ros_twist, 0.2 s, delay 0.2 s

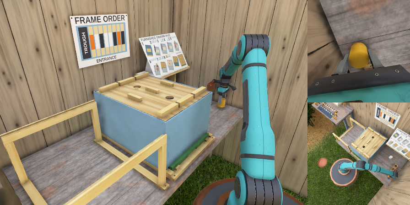R 416 -789 54, 0 0 -100, 14 99 0, 54. Base. Camera 95 644 716, 50 -75 -44, -83 -55 -1

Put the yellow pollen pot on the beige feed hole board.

twist: {linear: {x: 0.035, y: 0.164, z: 0.167}, angular: {x: 0.00, y: 0.00, z: 0.00}}
gripper: {position: 0.049}
cmd_vel: {linear: {x: 0.000, y: 0.000}, angular: {z: 0.00}}
